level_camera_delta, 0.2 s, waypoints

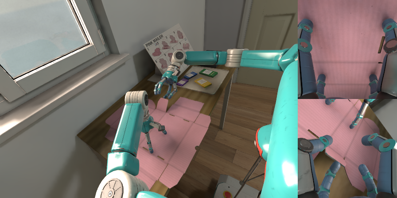R -19 446 582, -51 54 -67, -80 -1 61, 66, tips 0 -40 123, 39 0 123, 0 39 123, -27 0 122. L -106 521 394, 0 100 0, 14 0 -99, 126, tips 0 74 123, 74 0 123, 0 -73 123, -74 0 123. Base. Camera 1273, -13 61 78, 98 20 0

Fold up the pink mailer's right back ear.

R497502497499500500501t500500500i500500500m500500500r487500503 L500518499500500500493t500491503i494500501m500501501r506500502 B500500500
